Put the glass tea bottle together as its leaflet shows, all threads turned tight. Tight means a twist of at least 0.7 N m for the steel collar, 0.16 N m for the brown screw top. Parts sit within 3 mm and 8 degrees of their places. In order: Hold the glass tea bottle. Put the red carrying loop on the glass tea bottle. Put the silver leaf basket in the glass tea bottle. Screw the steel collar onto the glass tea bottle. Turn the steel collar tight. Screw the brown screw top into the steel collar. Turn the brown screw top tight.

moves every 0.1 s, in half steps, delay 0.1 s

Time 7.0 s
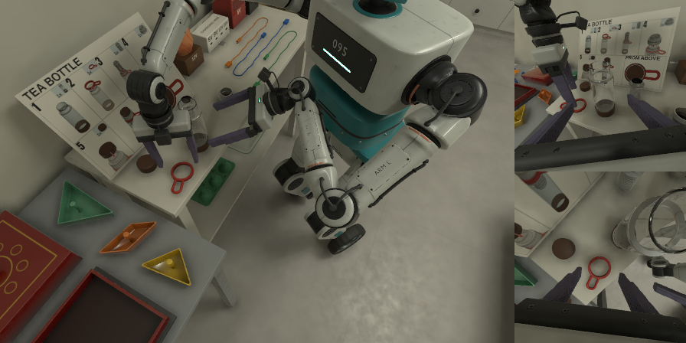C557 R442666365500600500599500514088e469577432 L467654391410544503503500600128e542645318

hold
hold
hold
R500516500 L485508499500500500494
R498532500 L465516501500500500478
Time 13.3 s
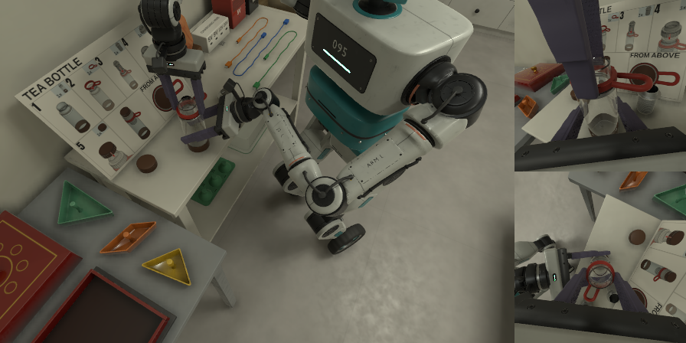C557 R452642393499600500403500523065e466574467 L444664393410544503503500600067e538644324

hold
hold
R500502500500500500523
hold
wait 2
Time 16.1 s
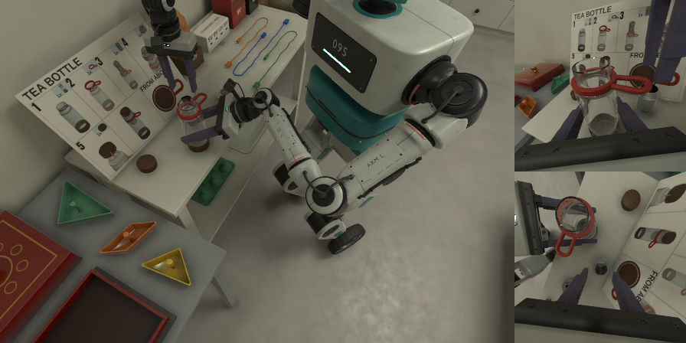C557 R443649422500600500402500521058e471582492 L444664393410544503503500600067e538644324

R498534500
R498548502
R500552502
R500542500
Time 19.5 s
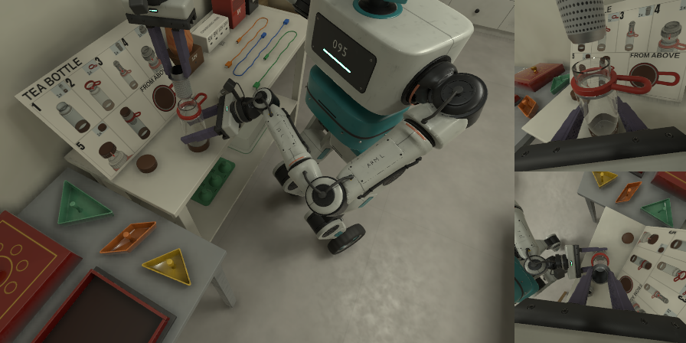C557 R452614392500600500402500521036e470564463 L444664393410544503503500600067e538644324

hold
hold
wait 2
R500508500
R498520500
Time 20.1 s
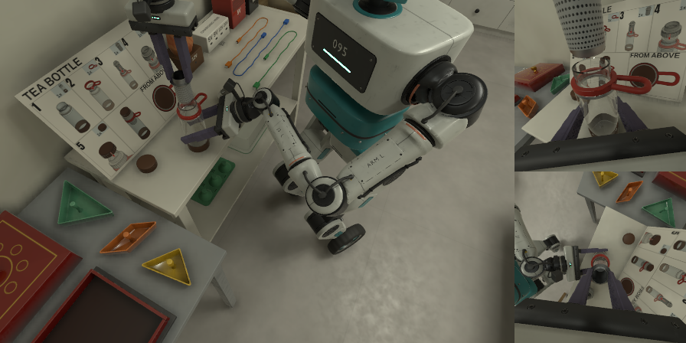C557 R452616392500600500402500521036e470564464 L444664393410544503503500600067e538644324

R498530500e497506505
R500534500e497508505
R500544500e493514506
R498556500e491520506
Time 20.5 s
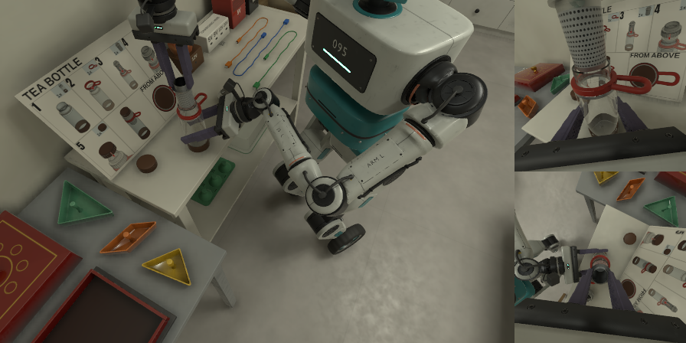C557 R452622392500600500402500521036e469567465 L444664393410544503503500600067e538644324

R500556500
R502548500
R500532500
R500518500
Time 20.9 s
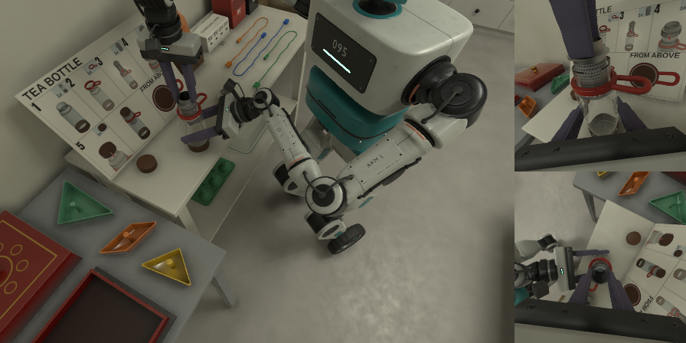C557 R452634392500600500402500521036e467571466 L444664393410544503503500600067e538644324

R500508500
hold
hold
R500500500500500500522
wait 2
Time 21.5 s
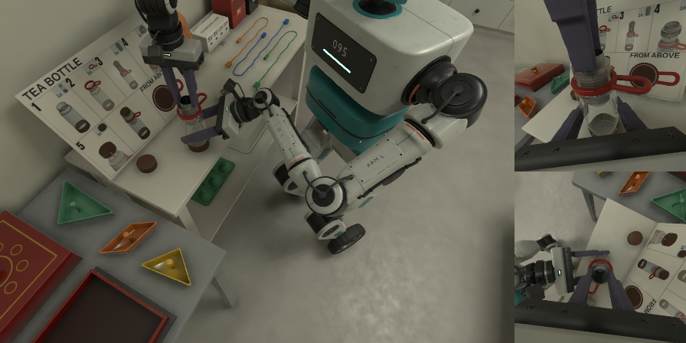C557 R452635392500600500402500521036e467571466 L444664393410544503503500600067e538644324

hold
hold
hold
R500490502500498500500
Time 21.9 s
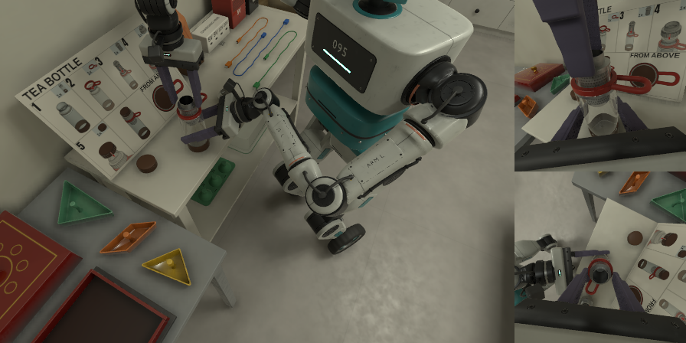C557 R452635392500600500402500521058e467571466 L444664393410544503503500600067e538644324

R501474504500494500500
R510468527500480500524
R528474564500460500500
R541490596500442500500e518510594
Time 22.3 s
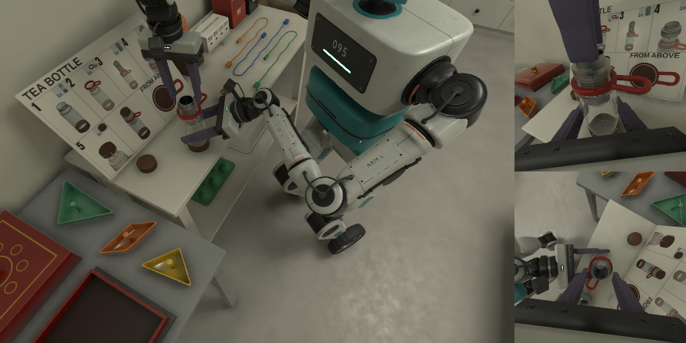C557 R453630397500600500400500510058e468571473 L444664393410544503503500600067e538644324

R546514609502430500500e523526608
R546538609502426498500e527544609
R543556605502424498500e532558602
R541572598502424498500e539564596
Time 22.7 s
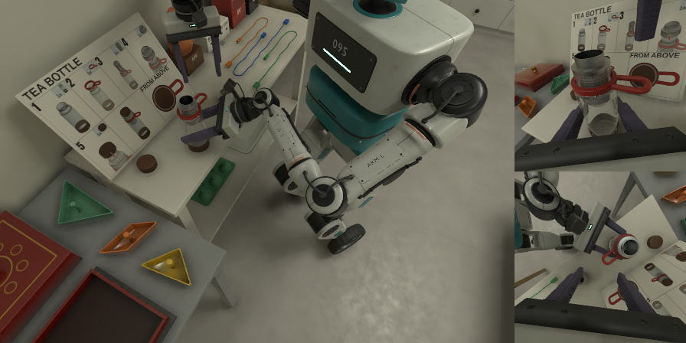C557 R463635420499600499409499458082e474580497 L444664393410544503503500600067e538644324

R539584588502426500500e545564587
R533592577502430500500e548560574
R528596564502436498500
R520584545502452498500
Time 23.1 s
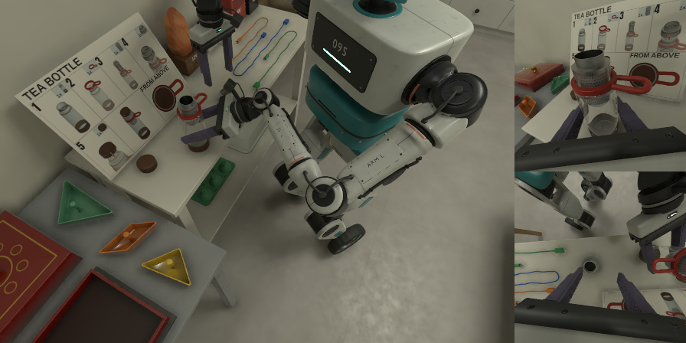C557 R471654438500600500445499417082e485593514 L444664393410544503503500600067e538644324

R511560522502470500500
R504534507500486500500
R500514502500496500500
R500502500
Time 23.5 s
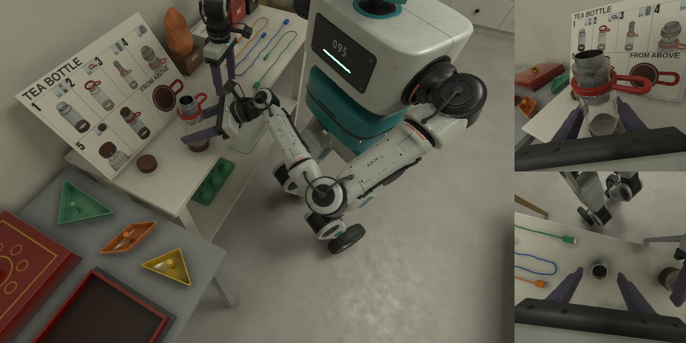C557 R473666443500600500462500407082e488597517 L444664393410544503503500600067e538644324

hold
hold
hold
R500516500
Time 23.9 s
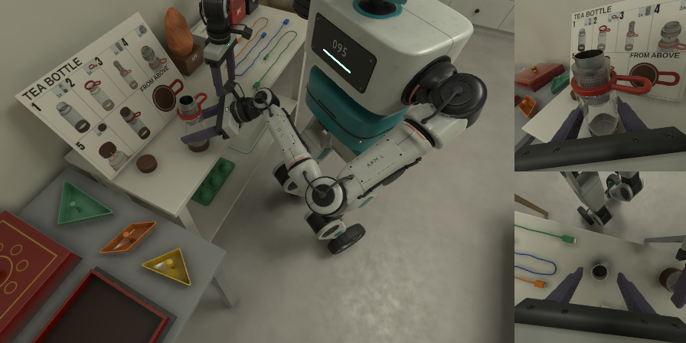C557 R473666443500600500462500407082e487597517 L444664393410544503503500600067e538644324

R498534500
R498546502
R498552502
R498542502
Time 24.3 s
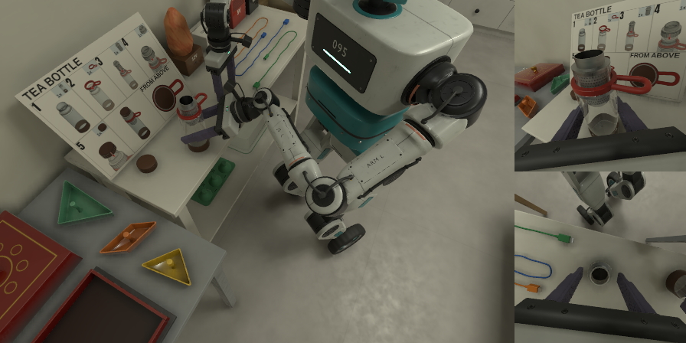C557 R472675443500600500462500407082e487598516 L444664393410544503503500600067e538644324

R498528500
R500514500
R500506500
R500502500
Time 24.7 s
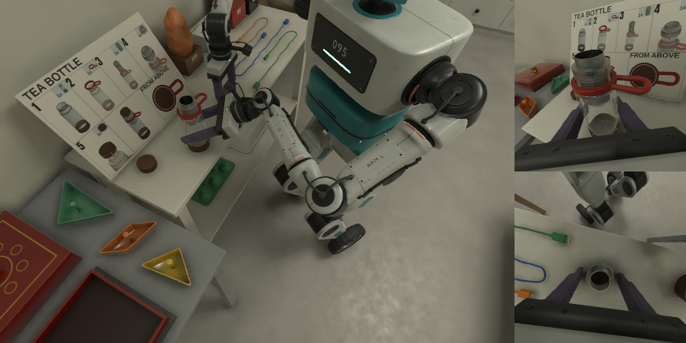C557 R472679443500600500462500407082e486599516 L444664393410544503503500600067e538644324

hold
R500500500500500500466
hold
hold
hold
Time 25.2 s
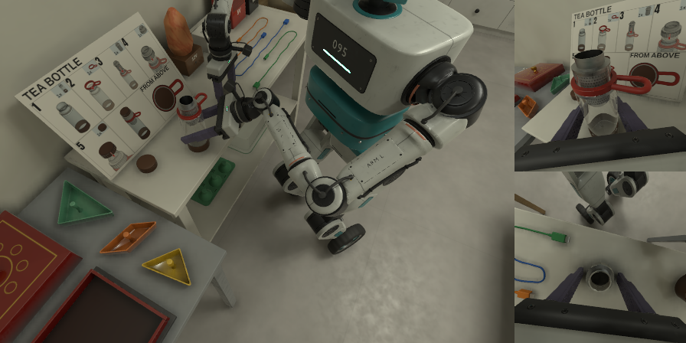C557 R472679443500600500462500407062e486599516 L444664393410544503503500600067e538644324

hold
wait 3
R500484500500496500500
R499462496500490500500
R495432485500476500500
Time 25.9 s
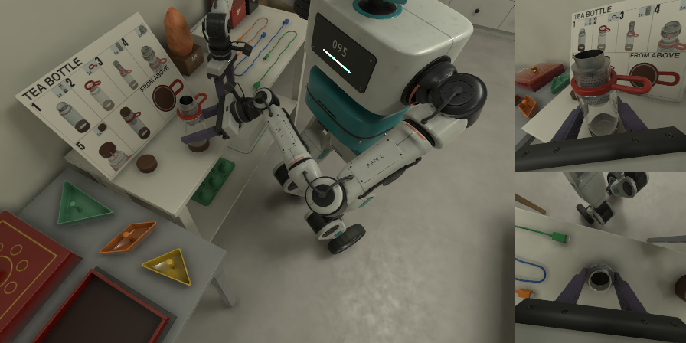C557 R472677443500600500464500407061e487599516 L444664393410544503503500600067e538644324

R488406472500460500500e479468478
R484394463500448500500e470456465
R480390453500438500500e464450455
R478392445502434500500e459448441
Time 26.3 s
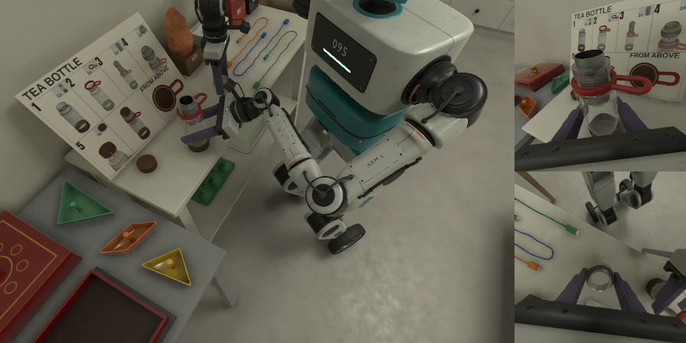C557 R469656436500600500497500400061e481590509 L444664393410544503503500600067e538644324

R474398436502430500500e459446433
R470410425500428500500e461446422
R466420415500426498500
R461438404500424500500
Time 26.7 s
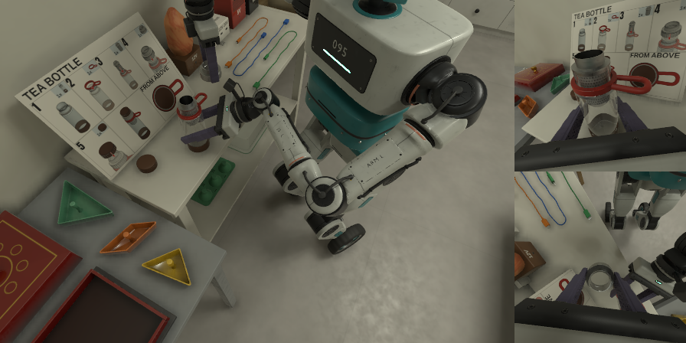C557 R463634421500600500549500413061e472578492 L444664393410544503503500600067e538644324

R458456397498424500500
R457472395498430500500e476478397
R459490402498440500500
R472510434498460502500
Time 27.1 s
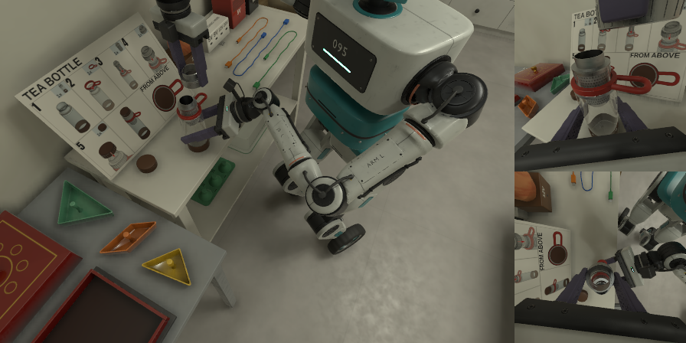C557 R455625399501600501587499451061e466574468 L444664393410544503503500600067e538644324

R485524468498480502500
R492518491498492502500
hold
hold
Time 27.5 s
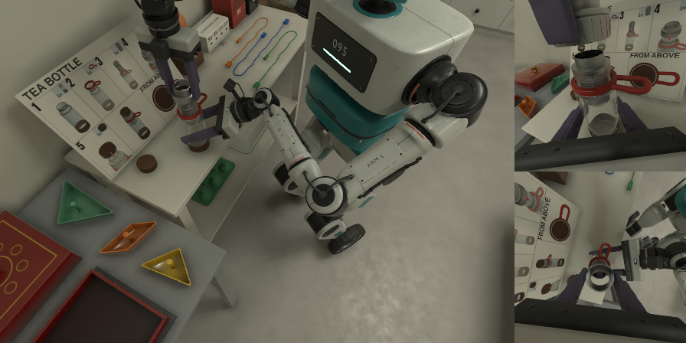C557 R452628392500600500594500465061e465575464 L444664393410544503503500600067e538644324

hold
hold
R500510502
R501520504
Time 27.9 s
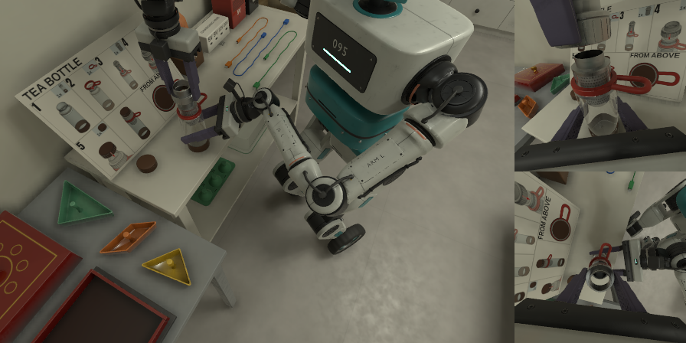C557 R452629392500600500594500465061e465576465 L444664393410544503503500600067e538644324

R501528504
R500530502
R500530500
R500526500
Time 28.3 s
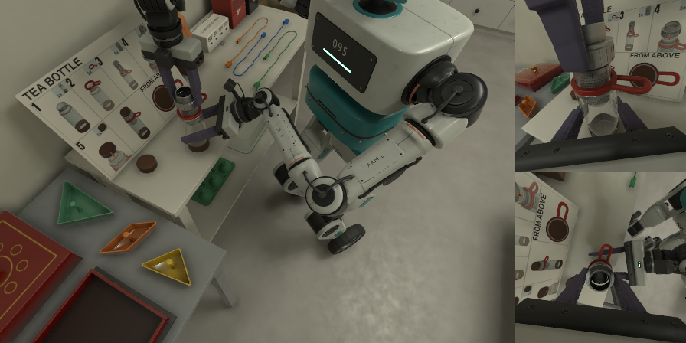C557 R452635393500600501593500464061e464579466 L444664393410544503503500600067e538644324

R500520500
R500512500e501500504
R500506500e503494503
Re500500502
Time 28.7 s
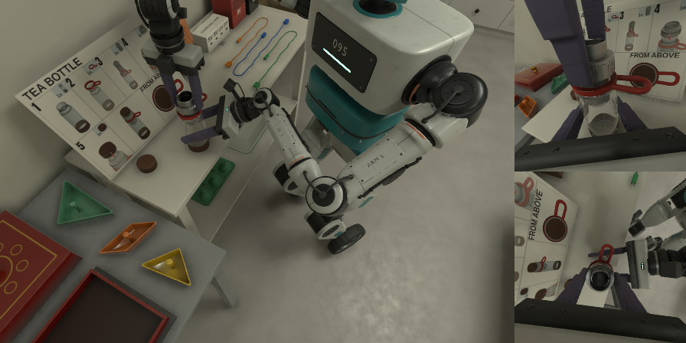C557 R452638393500600500593500464061e464579466 L444664393410544503503500600067e538644324

hold
hold
R500506500500528500500
R502506500500560500500
R502506500500586500500e503492503
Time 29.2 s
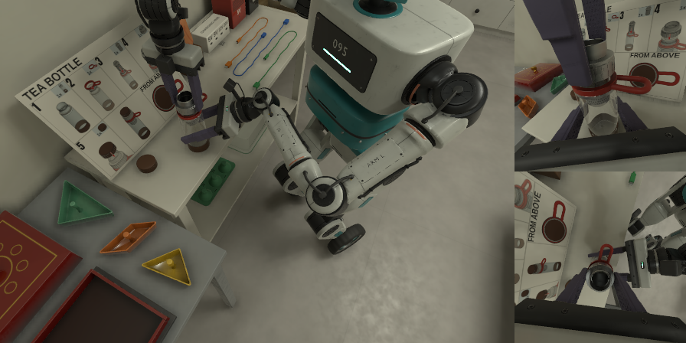C557 R452638393500600500587500451061e464579466 L444664393410544503503500600067e538644324

R502506500500602500500
R502506500500610500500e504486501
R502506498500612500500
R502506498500612500500e506486499
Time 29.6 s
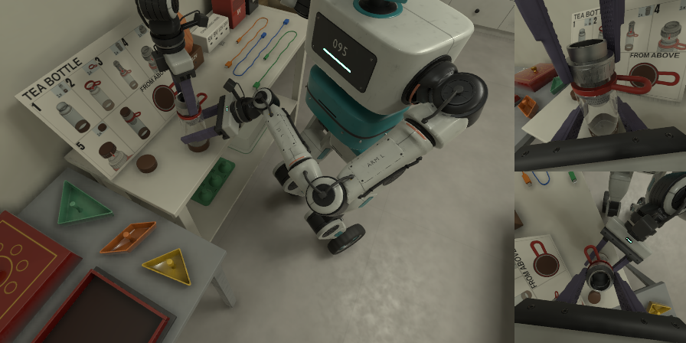C557 R452638393500600500529500404061e465576466 L444664393410544503503500600067e538644324

R502506498500612500500
R500506498500614500500
R500506498500614500500e505484497
R500504498500612500500
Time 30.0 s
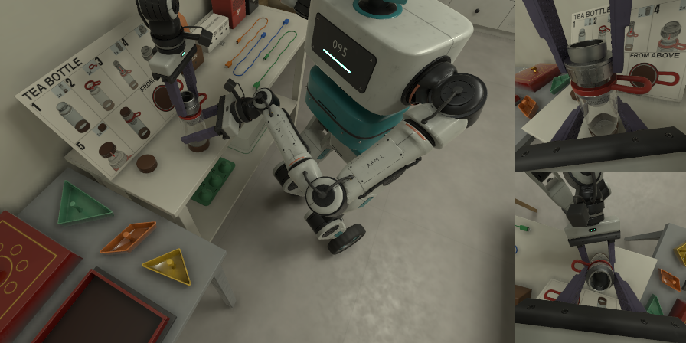C557 R452638392500600500447500415061e466573466 L444664393410544503503500600067e538644324

R500504498500612500500e505482497
R500504500500612500500
R500504500500612500500e507482496
R500504500500612500500
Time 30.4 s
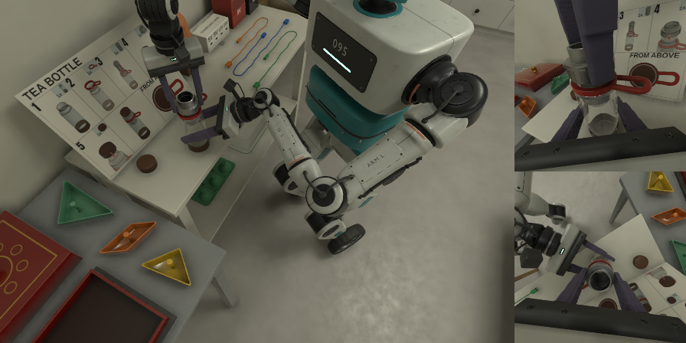C557 R452638392500600500401500483061e468569466 L444664393410543503503500600067e538644324

R500504500500612500500
R500504500500612500500e509480494 L500502500500500498500
R500504500500612500500
R500504500500612500500e511478494
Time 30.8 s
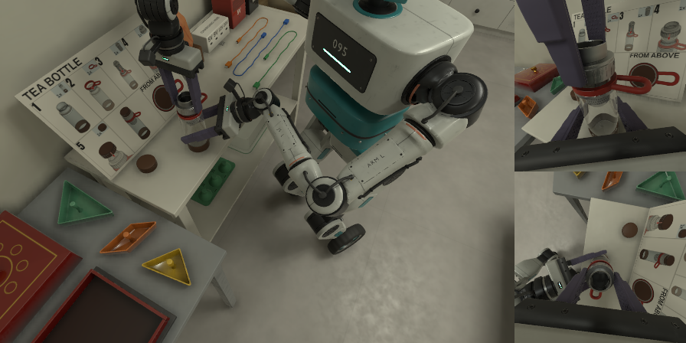C557 R451638392500600500422500563061e469565465 L444664393410543503504500600067e538644324

R500504502500612500500
R500504502500612500500e511478494
R500504502500612500500
R500504502500612500500
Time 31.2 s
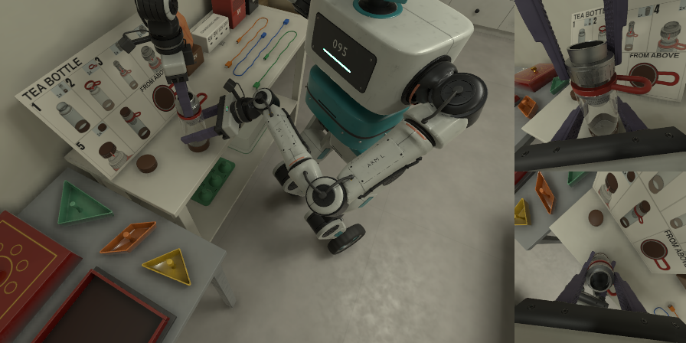C557 R451638392500600500496500600061e472561464 L444664393410544503504500600067e538644324

R502504502500612500500e503494497
R502504502500612500500
R502504502500612500500e500500500
R502504500500612500500
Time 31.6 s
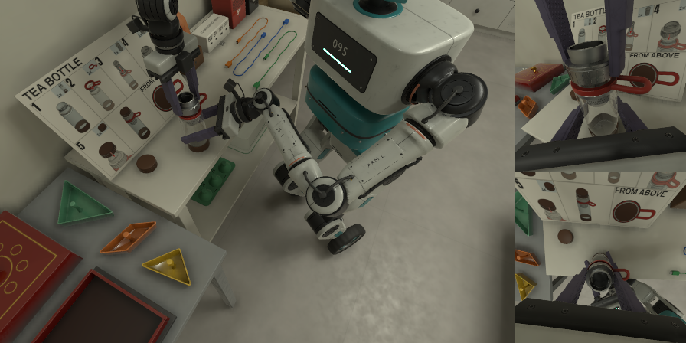C557 R451638393499600500572501569061e473559464 L444664393410544503504500600067e538644324

R502504500500610498500
R502504500500594500500e513480493
R502502500500572500500
R502502500500540500500
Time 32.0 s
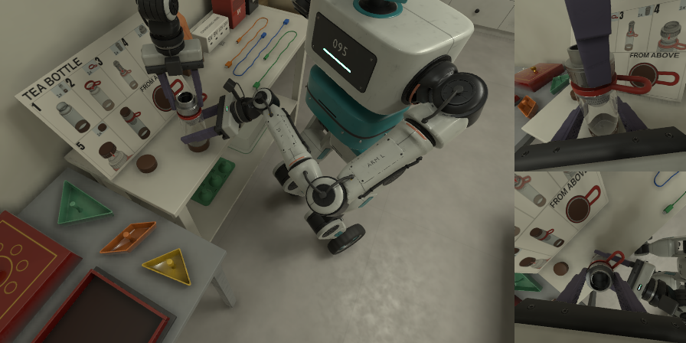C557 R452639393500600500600500502061e475556463 L444664393410544503504500600067e538644324

R500502500500514500500
hold
hold
R500502500500500500513
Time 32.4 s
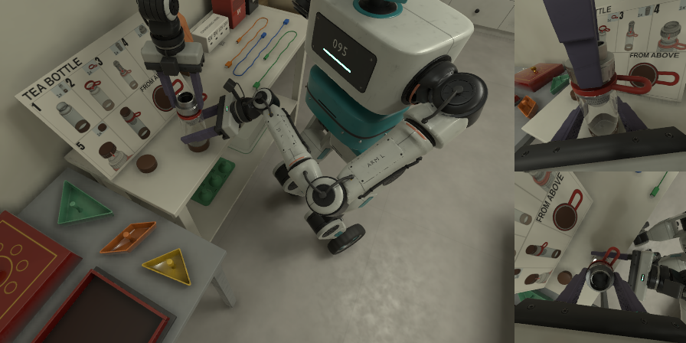C557 R452639393500600500600500490061e475556463 L444664393410544503504500600067e538644324

hold
hold
hold
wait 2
R500500500500486500500
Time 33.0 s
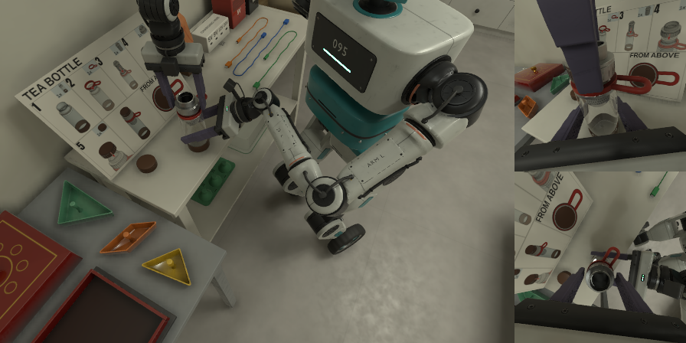C557 R452639393500600500600500490074e475556463 L444664393410544503504500600067e538644324

R500500500500458500500
R500500498500428500500e491514504
R498500498500406500500
R498500498500394500500
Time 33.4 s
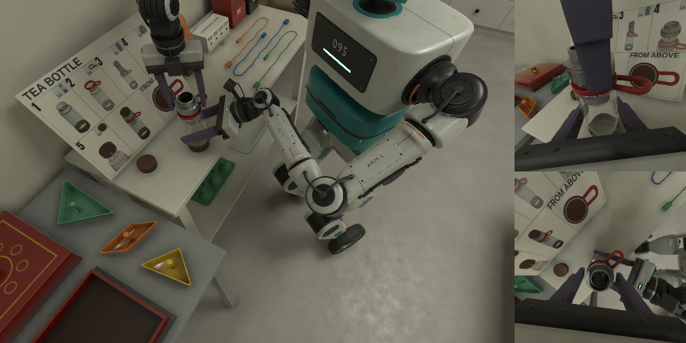C557 R452639393500600500595500530074e473559464 L444664393410544503504500600067e538644324

R498500500500388500500e489522504
R500500498500388500500
R500500498502388500500
R500500498502388500500e490518500
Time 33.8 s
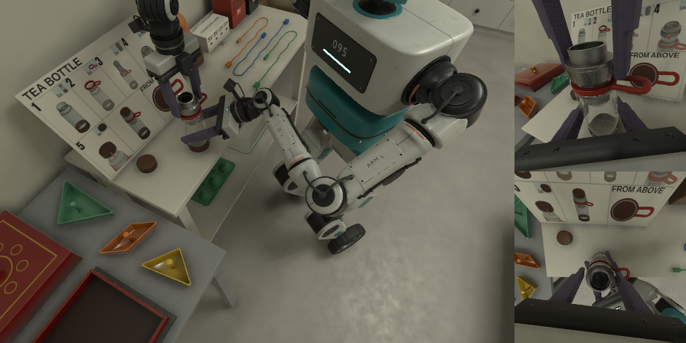C557 R451639392500600500541501591074e470565465 L444664393410544503504500600067e538644324

R500500498500390500500
R502500500500390500500e490518502
R502502500500388500500
R502500500500388500500e492518500
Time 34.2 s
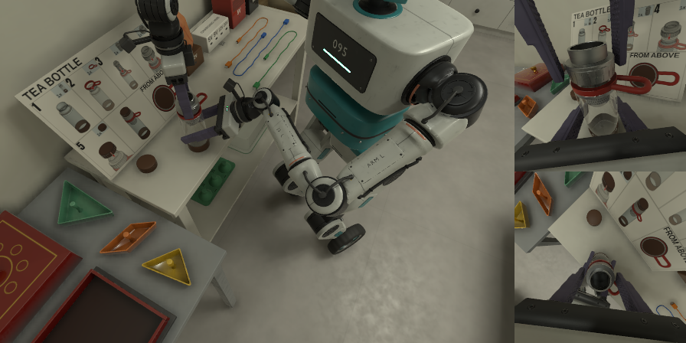C557 R452639392500600500458500591074e468569466 L444664393410544503503500600067e538644324

R500500500502388500500
R500500500502388500500e496510499
R500502500500388500500
R500500500500390500500
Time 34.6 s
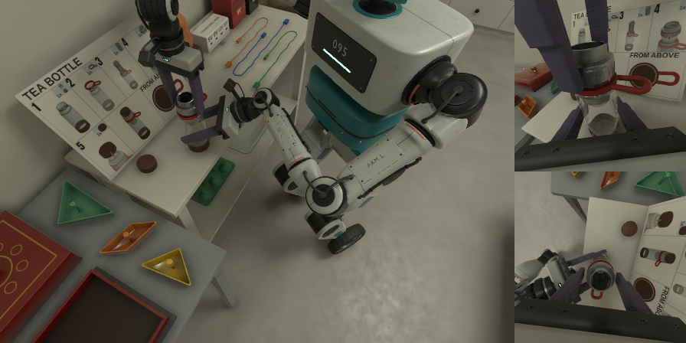C557 R452639392500600500404500528074e467572466 L444664393410544503503500600067e538644324

R500500500500390500500e494514501
R500500500500388500500
R502500502500388500500
R500500502500388500500e496512501
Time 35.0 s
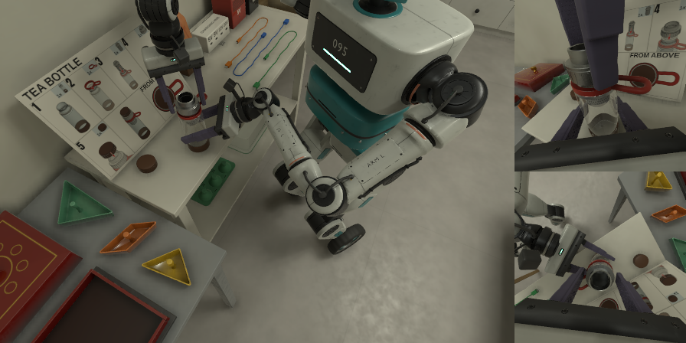C557 R452639392500600500416500446074e465576466 L444664393410544503503500600067e538643324

R498500500500388500500
R500500500500388500500
R500500500500390500500e498508498
R498500500500390500500
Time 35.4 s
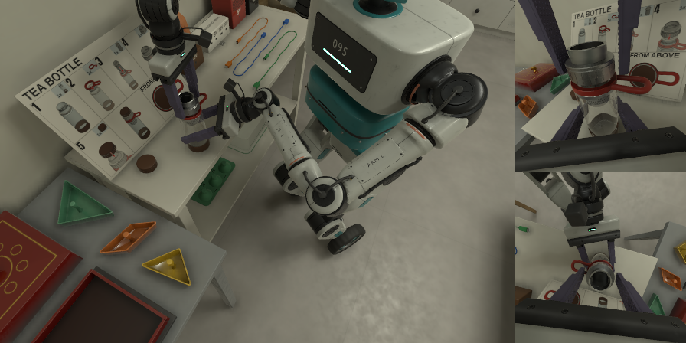C557 R452639392500600500486500401074e464578466 L444664393410544503503500600067e538644324

R498500500500388500500
R500500500500388500500e498508498
R500500500500388500500
R500500500500398500500
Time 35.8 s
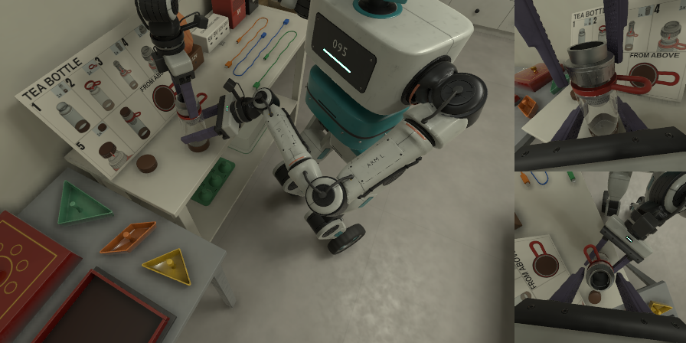C557 R452639392500600500565500424074e464581466 L444664393410544503503500600067e538644324

R498500500500418500500
R500500498500444500473e500500500
R500500500500476500500
R500500500
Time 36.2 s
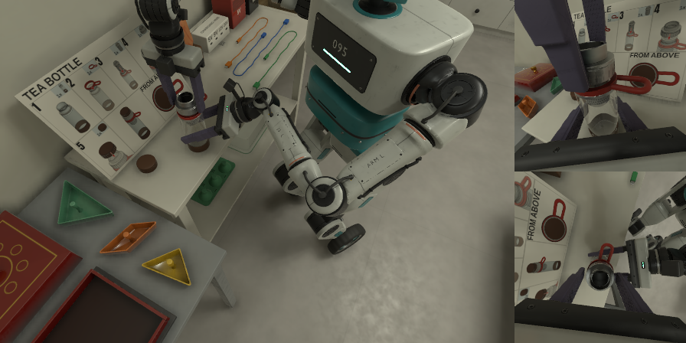C557 R452639392500600500595500468074e463582466 L444664393410544503503500600067e538644324

R500500500500500500500
hold
hold
R500500500500516500500
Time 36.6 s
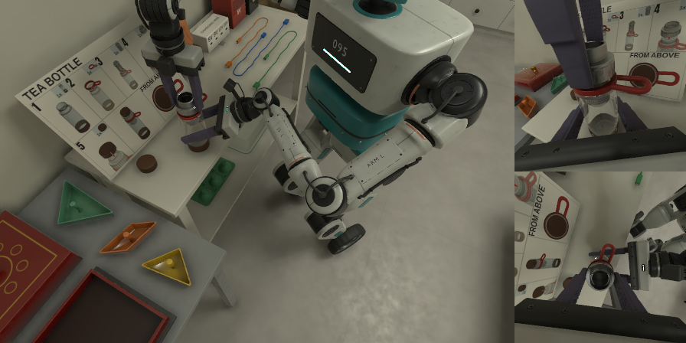C557 R452638392500600500595500469062e463582466 L444664393410544503503500600067e538644324

R500500500500542500500
R500500500500570500500
R500500500500594500500e502490502
R500500500500606500500
